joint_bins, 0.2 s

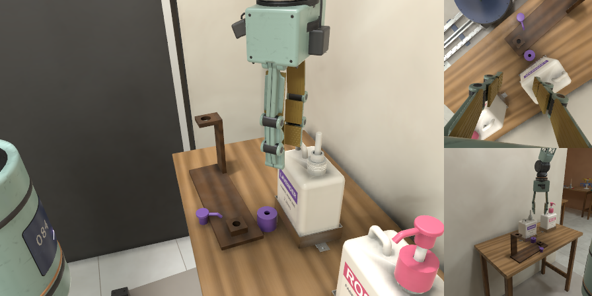R joints 9 28 125 1 27 35, 620 -92 257, 0 0 -100, 71 71 1, 71. Torso joints 155. Camera 408 -598 578, 16 84 -51, 97 -23 -7

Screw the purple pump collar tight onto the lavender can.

128 135 134 128 116 98 103 128
